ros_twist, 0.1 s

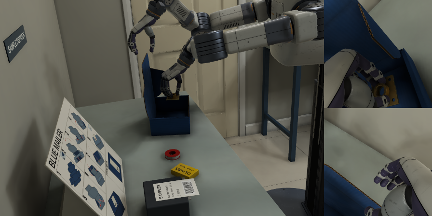R 648 -23 1120, -4 0 -100, 100 8 -4, 47, tips 15 16 124, 21 77 125, 4 78 125, -12 78 122, -27 81 109. L 553 -64 913, 3 0 -100, -99 -14 -3, 21, tips 14 -22 124, 21 -56 126, 3 -60 126, -13 -50 121, -28 -52 109. Base. Camera 513 1348 1440, 6 -92 -39, -100 -2 -9

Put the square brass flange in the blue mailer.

right_twist: {linear: {x: 0.000, y: 0.000, z: 0.000}, angular: {x: 0.00, y: 0.00, z: 0.00}}
right_gripper: {position: 0.047}
right_thumb: {thumb_x: 0.000, thumb_y: 0.000, thumb_z: 0.000}
right_index: {index_x: 0.000, index_y: 0.000, index_z: 0.000}
right_middle: {middle_x: 0.000, middle_y: 0.000, middle_z: 0.000}
right_ring: {ring_x: 0.000, ring_y: 0.000, ring_z: 0.000}
right_little: {little_x: 0.000, little_y: 0.000, little_z: 0.000}
left_twist: {linear: {x: -0.001, y: -0.042, z: -0.174}, angular: {x: 0.02, y: 0.02, z: 0.06}}
left_gripper: {position: 0.006}
left_thumb: {thumb_x: 0.000, thumb_y: 0.000, thumb_z: 0.000}
left_index: {index_x: 0.000, index_y: 0.000, index_z: 0.000}
left_middle: {middle_x: 0.000, middle_y: 0.000, middle_z: 0.000}
left_ring: {ring_x: 0.000, ring_y: 0.000, ring_z: 0.000}
left_little: {little_x: 0.000, little_y: 0.000, little_z: 0.000}
cmd_vel: {linear: {x: 0.000, y: 0.000}, angular: {z: 0.00}}
